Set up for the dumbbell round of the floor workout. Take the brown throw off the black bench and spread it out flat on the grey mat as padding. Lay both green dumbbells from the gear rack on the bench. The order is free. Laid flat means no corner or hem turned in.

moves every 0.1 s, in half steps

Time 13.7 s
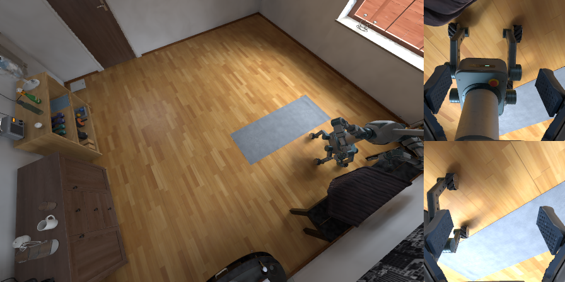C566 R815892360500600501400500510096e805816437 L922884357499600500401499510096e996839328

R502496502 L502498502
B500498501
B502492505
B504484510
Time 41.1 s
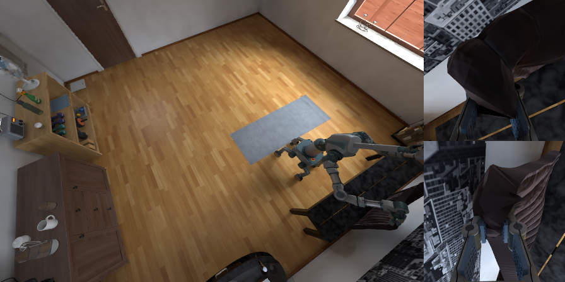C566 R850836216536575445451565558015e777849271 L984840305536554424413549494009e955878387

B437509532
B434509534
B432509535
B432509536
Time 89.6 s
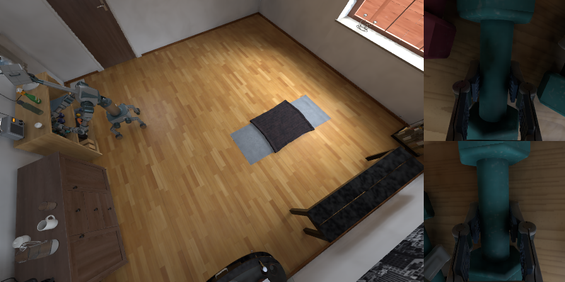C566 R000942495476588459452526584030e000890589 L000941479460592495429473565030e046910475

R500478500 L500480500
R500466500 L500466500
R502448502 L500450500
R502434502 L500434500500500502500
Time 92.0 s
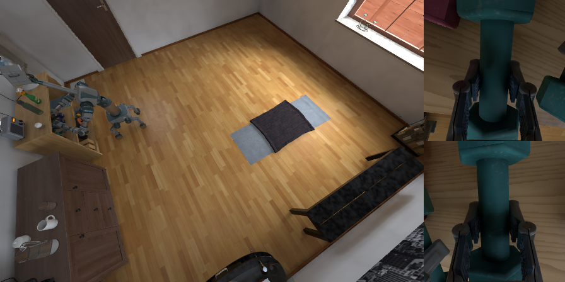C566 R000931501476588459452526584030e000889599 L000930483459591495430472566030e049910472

R574480551e498520550 L565480533500510500500
R578482556e500520554 L571482537500510500500
R583482560500498502500e502520554 L573482539498512500500
R585482562e504518552 L573482537498514500500
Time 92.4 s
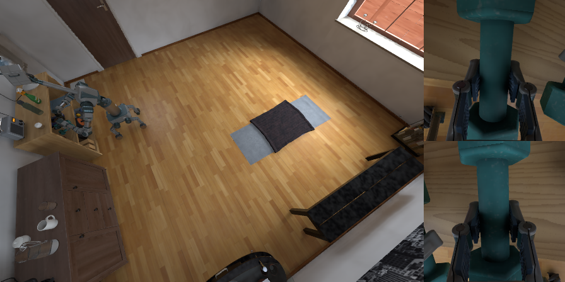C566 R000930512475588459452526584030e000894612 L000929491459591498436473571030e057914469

R585484562e506516550 L573482537500514500500
R583484562e507514548 L575482537500512500500
R583482564e507514546 L577480537500514500500
R581480564e507510546 L577480533500514500500
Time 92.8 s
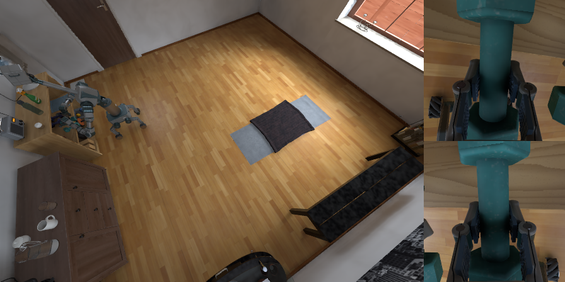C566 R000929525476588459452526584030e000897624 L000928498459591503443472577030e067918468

R579480566e509508543 L576478531500514500500
R577478567e509506543 L576476529500514500500e540496477
R569480561e509506537 L570478525498512500500e536484465
R558480552e508504529 L560478520498510500500e528486472
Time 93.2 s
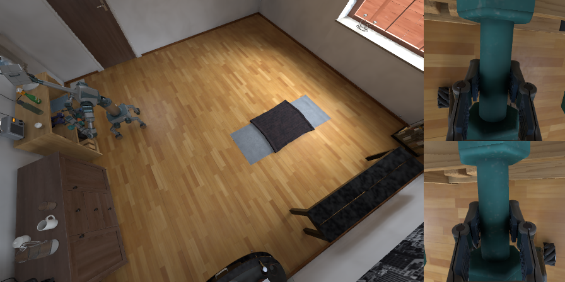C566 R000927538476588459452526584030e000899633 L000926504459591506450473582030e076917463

R543482539e506502522 L545480515500508500500e521494484
R530484528e503500514 L531482510500506500500e513498491
R515486515e500500506 L516486505e506498496
Re498498502 Le500498498
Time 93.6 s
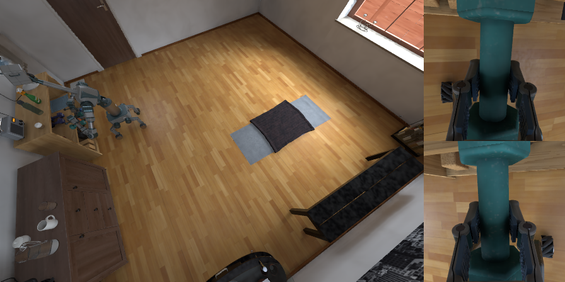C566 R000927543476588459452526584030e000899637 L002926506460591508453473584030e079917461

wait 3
L504482502
R502486504
R502486502
R502486502
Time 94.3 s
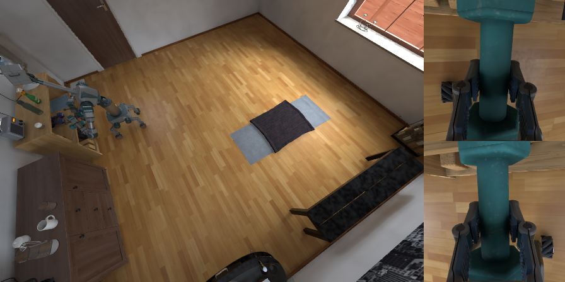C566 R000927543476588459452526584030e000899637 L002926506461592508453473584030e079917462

hold
hold
hold
B499502501
B498506502
